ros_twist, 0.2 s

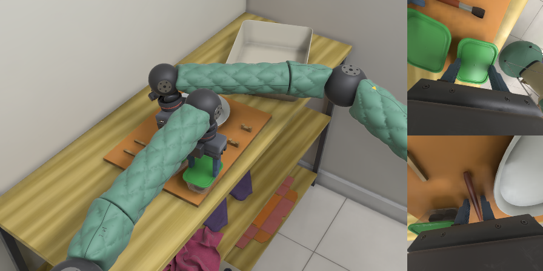R 887 23 26, -23 -7 -97, 29 -96 0, 25. L 726 75 72, 0 -1 -100, -93 -36 0, 62. Camera 72 632 972, 56 -48 -67, -65 -76 0

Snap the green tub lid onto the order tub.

right_twist: {linear: {x: 0.002, y: 0.001, z: -0.002}, angular: {x: 0.00, y: 0.00, z: 0.00}}
right_gripper: {position: 0.025}
left_twist: {linear: {x: 0.002, y: 0.000, z: 0.063}, angular: {x: 0.00, y: 0.00, z: 0.00}}
left_gripper: {position: 0.062}
